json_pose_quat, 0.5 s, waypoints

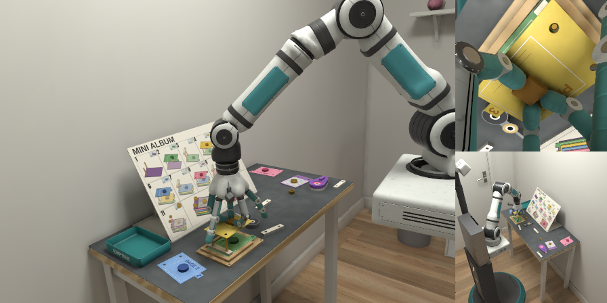R 503 304 870, 0 0 -100, 96 -29 0, 23, tips 0 -22 133, 97 -31 142, 10 14 133, -11 16 132, -92 -30 143. Base. Camera -28 1002 1339, 58 -76 -29, -81 -58 -7
{"arm": {"position": [0.503, 0.304, 0.870], "rotation": [0.000, 0.803, 0.596, 0.000], "gripper": 0.023, "thumb": [0.000, -0.022, 0.133], "index": [0.097, -0.031, 0.142], "middle": [0.010, 0.014, 0.133], "ring": [-0.011, 0.016, 0.132], "little": [-0.092, -0.030, 0.143]}, "base": [0.000, 0.000, 0.000]}

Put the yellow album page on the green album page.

{"arm": {"position": [0.504, 0.304, 0.864], "gripper": 0.008, "thumb": [0.000, -0.018, 0.130], "index": [0.101, -0.033, 0.138], "middle": [0.009, 0.010, 0.131], "ring": [-0.011, 0.015, 0.132]}}
